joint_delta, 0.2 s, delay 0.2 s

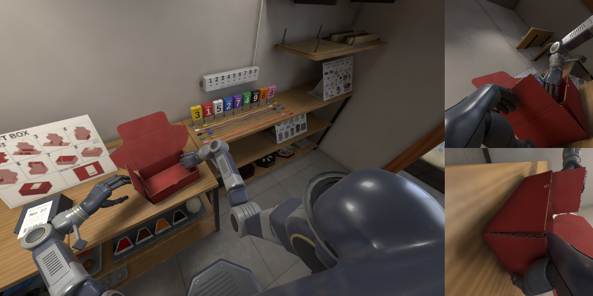R joints -7 31 18 65 39 -72 -125, 623 -111 843, 66 6 -75, -9 100 0, 6, tips 12 37 123, 20 57 125, 4 58 125, -12 59 121, -28 60 109. L joints 15 23 15 69 79 -88 -88, 544 167 922, 37 -65 -67, -33 58 -75, 59, tips 15 -10 125, 21 -84 125, 4 -84 125, -12 -85 122, -27 -87 109. Torso joints 612. Base. Head -28 46. Camera 102 -36 1475, 61 -32 -72, -47 -88 0

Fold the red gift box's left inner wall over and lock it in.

R500493503488510514477494t503509497i500498499m500498500r500499500l500500500 L437519480457519563446498t500499500i500500500m500501500r500502500l500502500 B500500500
